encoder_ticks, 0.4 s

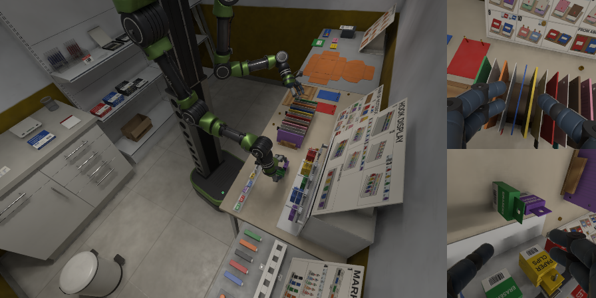R joints -8 12 73 -3 -65 -90, 598 -67 132, 18 64 -75, -34 76 56, 63, tips 0 -41 146, 12 40 146, -12 40 147. L joints 46 -17 112 53 -84 48, 430 399 215, 60 22 -77, 34 -94 0, 36, tips 0 27 145, 12 -26 147, -12 -26 147. Torso joints 839. Base. Camera 825 -608 996, -49 41 -77, 74 66 -12
1954,2188,2883,2011,1311,1026,63,0,-41,146,12,40,146,-12,40,147,2571,1857,3326,2651,1090,2599,36,0,27,145,12,-26,147,-12,-26,147,839,0,0,2048

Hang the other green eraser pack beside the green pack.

1906,2212,2869,1930,1323,886,64,0,-41,146,12,39,146,-12,40,147,2571,1857,3326,2651,1090,2599,36,0,27,145,12,-26,147,-12,-26,147,839,0,0,2048
